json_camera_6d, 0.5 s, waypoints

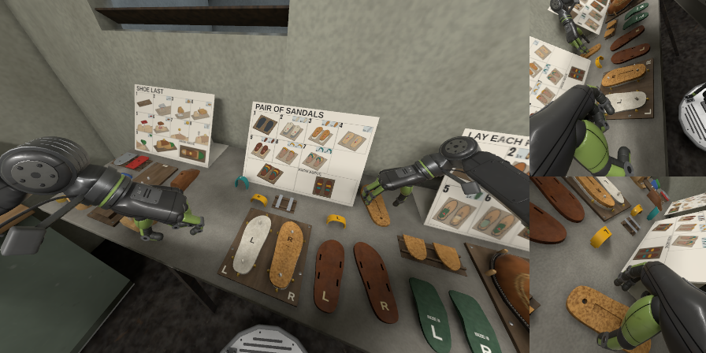R 383 81 576, 0 73 69, -99 -10 10, 74, tips 15 3 125, 24 92 126, 6 92 125, -10 40 66, -21 39 59. L -182 126 371, 1 74 67, -99 12 -12, 34, tips 15 -13 109, 15 -80 111, 6 -44 75, -10 -41 66, -21 -39 60. Base. Head 4 42. Camera 1399, 0 -74 -68
{"right": {"position": [0.383, 0.081, 0.576], "rotation": [-0.144, 0.679, -0.720, -0.990, -0.102, 0.101], "gripper": 0.074, "thumb": [0.015, 0.003, 0.125], "index": [0.024, 0.092, 0.126], "middle": [0.006, 0.092, 0.125], "ring": [-0.010, 0.040, 0.066], "little": [-0.021, 0.039, 0.059]}, "left": {"position": [-0.182, 0.126, 0.371], "rotation": [0.171, 0.659, -0.732, -0.985, 0.123, -0.120], "gripper": 0.034, "thumb": [0.015, -0.013, 0.109], "index": [0.015, -0.080, 0.111], "middle": [0.006, -0.044, 0.075], "ring": [-0.010, -0.041, 0.066], "little": [-0.021, -0.039, 0.060]}, "base": [0.000, 0.000, 0.000], "head": [0.076, 0.741]}

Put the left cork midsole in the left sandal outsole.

{"right": {"position": [0.383, 0.109, 0.598], "rotation": [-0.145, 0.679, -0.720, -0.989, -0.103, 0.102], "gripper": 0.062, "thumb": [0.015, 0.011, 0.125], "index": [0.024, 0.084, 0.126], "middle": [0.006, 0.082, 0.125], "ring": [-0.010, 0.040, 0.066], "little": [-0.021, 0.039, 0.060]}, "left": {"position": [-0.182, 0.125, 0.371], "rotation": [0.171, 0.659, -0.732, -0.985, 0.124, -0.119], "gripper": 0.034, "thumb": [0.015, -0.013, 0.109], "index": [0.015, -0.081, 0.110], "middle": [0.007, -0.044, 0.074], "ring": [-0.010, -0.040, 0.065], "little": [-0.021, -0.039, 0.060]}, "base": [0.000, 0.000, 0.000], "head": [0.076, 0.741]}
